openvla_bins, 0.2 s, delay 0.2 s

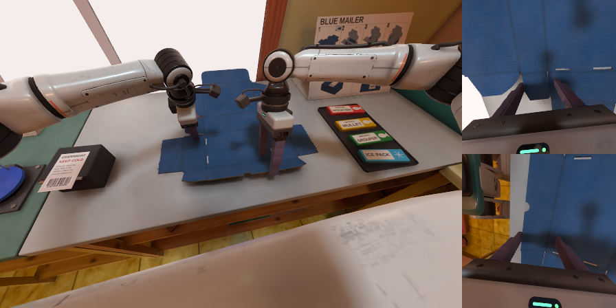R 115 21 479, 5 82 57, -15 -56 81, 88. L -135 -102 570, -6 28 96, 19 94 -27, 81. Base. Head -14 54. Camera 429, 0 -59 -81

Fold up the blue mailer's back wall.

128 125 128 113 131 126 168 128 129 125 143 126 129 156 128 128 128 128 128
